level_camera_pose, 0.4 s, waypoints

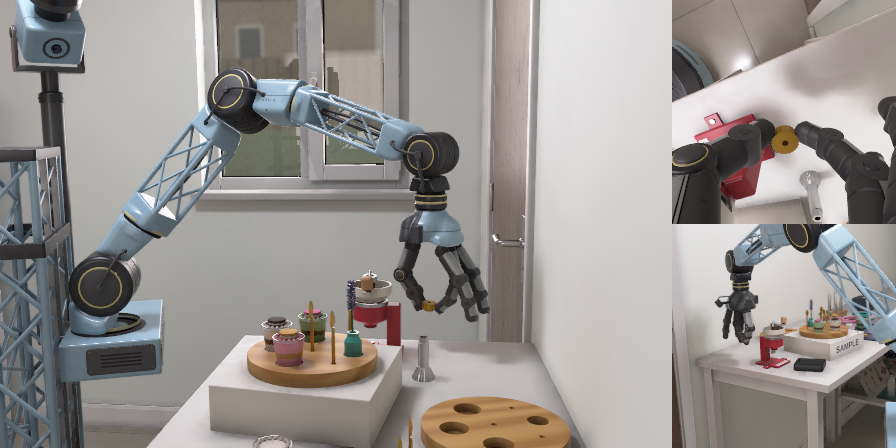R 174 321 1250, 0 100 1, 84 1 -54, 18, tips 0 -21 175, 30 95 177, 0 20 178, -30 94 176. Camera 417, 0 14 99, 100 1 0
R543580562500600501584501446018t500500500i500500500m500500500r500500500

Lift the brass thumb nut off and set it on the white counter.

R544596562501600501536501407003t500513495m500481492r500501499
